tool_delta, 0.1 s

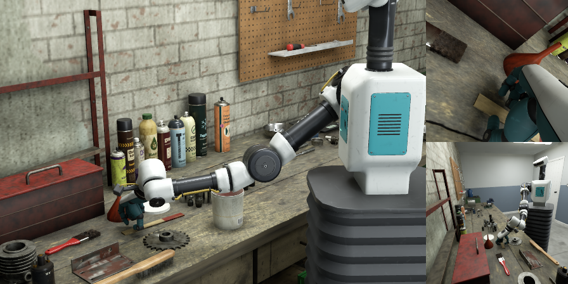R -255 772 1690, 1 100 0, -64 0 77, 20, tips 17 23 106, 17 71 108, 6 44 74, -10 40 66, -22 39 59. Camera 783, 0 29 96, 100 2 0

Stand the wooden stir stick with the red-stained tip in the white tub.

R499501513500500500501t500500500i500500500m499500500r500500500l500500500
